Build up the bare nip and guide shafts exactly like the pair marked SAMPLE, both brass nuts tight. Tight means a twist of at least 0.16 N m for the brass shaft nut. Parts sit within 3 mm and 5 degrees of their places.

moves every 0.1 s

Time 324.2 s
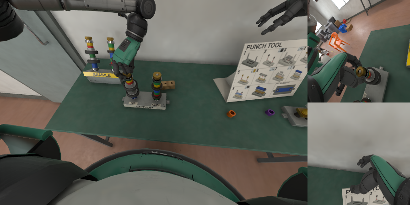C559 R617551372453587516531500595070t515504624i524589625m506589625r490540566l479540559e617517258 L471576332501600499572500569028t517476625i524432625m506434625r490457556l478458551e423512305 E508555

hold
L499500500500500500500
hold
hold
hold
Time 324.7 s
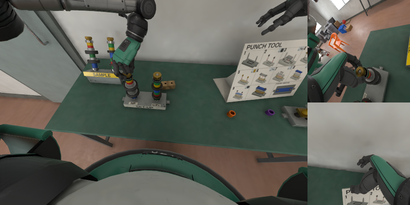C559 R617551372453587516531500595070t515504624i524589625m506589625r490540566l479540559e617517258 L471576332500600499573500569028t517476625i524432625m506434625r490457556l478458551e423512305 E508555

Lt500478494m500509497
L499499500500494500500t500489497i499505499m500505498
L499499500500486500500t501500500i500501500m500501500
L499499500501473500500t501501500i500499500m500499500
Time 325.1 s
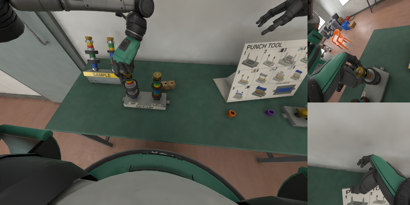C559 R617551372453587516531500595070t515504624i524589625m506589625r490540566l479540559e617517258 L471576332500600500563500578030t516477625i524432625m506433625r490457556l478458551e423512305 E508555

L499499500501458500500t502501500i500498500m500498500e488504496
L500499500500448500500t501501500i500497500
L500499500499444500500t501501500i500497500m500498500e475504490
L500500500500443499500t500502500i500499500m500498500
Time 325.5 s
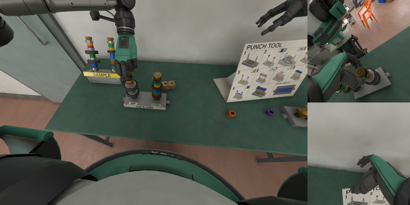C559 R617552372453587516531500595070t515504624i524589625m506589625r490540566l479540559e617517258 L471576332500600500494500600035t517479625i524429625m506430625r490457556l478458551e416515303 E508555

Re499498500 L500499499500443499500e463501480
L500501498500444499500m500498500r500501502l500501501
L500499499500444500500t499500500i500499500r500504504l501502505e459500470
L500498500500443500500t499499500r500502506
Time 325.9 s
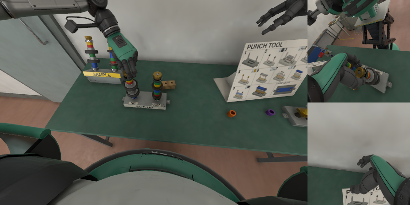C559 R617551372453587516531500595070t515504624i524589625m506589625r490540566l479540559e617516258 L471575332499600500431499572037t517480625i524429625m506428625r490458558l478459553e400514293 E508555

L501499499500443499500m500499500r500501503l500501502
L501500499501444499500t499499500r500500502l501501503e466503463
L501499499501445499500r500500502
L501499500500448499500e479497469
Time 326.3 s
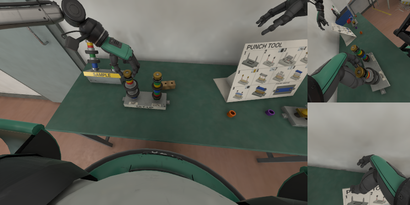C559 R617551372453587516531500595070t515504624i524589625m506589625r490540566l479540559e617516258 L471576332499600500400499490037t515479625i524428625m506427625r490460562l479461558e386515279 E508555

L501499500500453499500r500500502l500500502
L501499500501457499500i499499500r500500502e490502483
L501499499501458500500e493508490
L500499500500457500500r500500502l500500501e496513498
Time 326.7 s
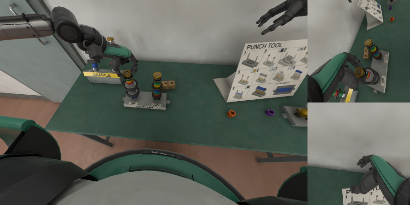C559 R617551372453587516531500595070t515504624i524589625m506589625r490540566l479540559e617516258 L471575332500600500420500440037t515479625i524427625m506427625r491460564l479461559e381516271 E508555

L500500501500456500500e501513507
L499499501500452500500
L500500501500448500500
L500499501501445501500
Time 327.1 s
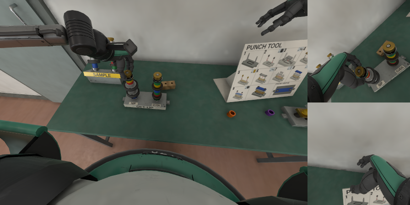C559 R617551372453587516531500595070t515504624i524589625m506589625r490540566l479540559e617516258 L471576332501600499486499401037t515479625i523427625m506427625r491460566l479461560e385518277 E508555

L500500501500444501500
L500500501500444501500e544483542
L500500501500444501500
L500499500499443501500e549487533
